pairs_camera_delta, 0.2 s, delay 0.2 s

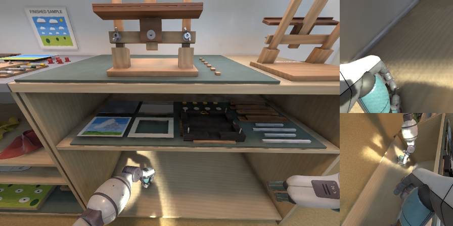R 385 242 404, 43 46 77, -89 11 44, 78, tips 21 9 153, 34 107 155, 9 107 154. L -142 487 952, -1 87 50, -47 43 -77, 3, tips 24 -40 133, 27 -72 135, 8 -54 84. Base. Head 0 30. Camera 969, 0 -87 -50

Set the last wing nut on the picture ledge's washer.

R: thumb thumb_x=+0 thumb_y=+0 thumb_z=+0 index index_x=+0 index_y=+0 index_z=+0 middle middle_x=+0 middle_y=+0 middle_z=+0 | L: position x=+0 y=-13 z=-8 grip=-3 thumb thumb_x=+0 thumb_y=-3 thumb_z=-1 index index_x=+1 index_y=+4 index_z=-1 middle middle_x=+0 middle_y=+0 middle_z=-3 | base forward=+0 left=+0 turn_left=+0.0
